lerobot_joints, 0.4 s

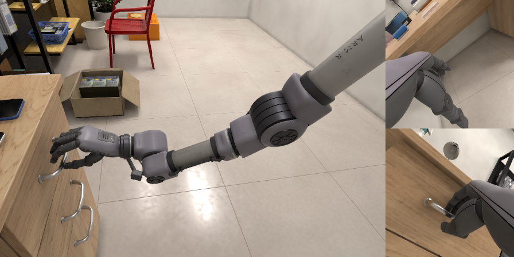R joints 19 14 41 -5 38 17, 644 -409 50, 87 0 -50, 50 0 87, 20, tips 15 30 124, 22 65 125, 5 65 125, -12 65 122, -32 66 109. L joints 0 24 107 21 -70 8, 487 386 79, 0 0 -100, -100 0 0, 96, tips 15 12 123, 26 -105 124, 5 -106 125, -16 -106 122, -40 -102 103. Torso joints 290. Camera 444 35 498, -20 -75 -63, -98 21 7
{"right_j1.pos": 18.8, "right_j2.pos": 13.7, "right_j3.pos": 40.7, "right_j4.pos": -4.5, "right_j5.pos": 37.8, "right_j6.pos": 17.1, "right_grip.pos": 21, "right_thumb_x.pos": 15.0, "right_thumb_y.pos": 29.9, "right_thumb_z.pos": 124.5, "right_index_x.pos": 22.0, "right_index_y.pos": 64.8, "right_index_z.pos": 125.3, "right_middle_x.pos": 5.0, "right_middle_y.pos": 64.6, "right_middle_z.pos": 125.2, "right_ring_x.pos": -12.3, "right_ring_y.pos": 64.7, "right_ring_z.pos": 121.8, "right_little_x.pos": -32.0, "right_little_y.pos": 65.8, "right_little_z.pos": 109.3, "left_j1.pos": 0.5, "left_j2.pos": 24.5, "left_j3.pos": 107.5, "left_j4.pos": 20.8, "left_j5.pos": -69.6, "left_j6.pos": 7.6, "left_grip.pos": 100, "left_thumb_x.pos": 15.0, "left_thumb_y.pos": 12.0, "left_thumb_z.pos": 123.1, "left_index_x.pos": 25.9, "left_index_y.pos": -105.4, "left_index_z.pos": 124.4, "left_middle_x.pos": 5.0, "left_middle_y.pos": -106.2, "left_middle_z.pos": 125.3, "left_ring_x.pos": -16.1, "left_ring_y.pos": -106.3, "left_ring_z.pos": 121.7, "left_little_x.pos": -39.7, "left_little_y.pos": -102.0, "left_little_z.pos": 103.2, "t1.pos": 290.3}

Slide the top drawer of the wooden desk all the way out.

{"right_j1.pos": 18.8, "right_j2.pos": 13.7, "right_j3.pos": 40.7, "right_j4.pos": -4.5, "right_j5.pos": 37.8, "right_j6.pos": 17.1, "right_grip.pos": 7, "right_thumb_x.pos": 15.0, "right_thumb_y.pos": 37.1, "right_thumb_z.pos": 124.5, "right_index_x.pos": 21.8, "right_index_y.pos": 56.7, "right_index_z.pos": 125.4, "right_middle_x.pos": 5.0, "right_middle_y.pos": 56.5, "right_middle_z.pos": 125.2, "right_ring_x.pos": -12.1, "right_ring_y.pos": 55.5, "right_ring_z.pos": 121.9, "right_little_x.pos": -30.3, "right_little_y.pos": 57.5, "right_little_z.pos": 109.3, "left_j1.pos": 0.5, "left_j2.pos": 24.5, "left_j3.pos": 107.5, "left_j4.pos": 20.8, "left_j5.pos": -69.6, "left_j6.pos": 7.6, "left_grip.pos": 100, "left_thumb_x.pos": 15.0, "left_thumb_y.pos": 12.0, "left_thumb_z.pos": 123.1, "left_index_x.pos": 25.9, "left_index_y.pos": -105.4, "left_index_z.pos": 124.4, "left_middle_x.pos": 5.0, "left_middle_y.pos": -106.2, "left_middle_z.pos": 125.3, "left_ring_x.pos": -16.1, "left_ring_y.pos": -106.3, "left_ring_z.pos": 121.7, "left_little_x.pos": -39.7, "left_little_y.pos": -102.0, "left_little_z.pos": 103.2, "t1.pos": 290.3}
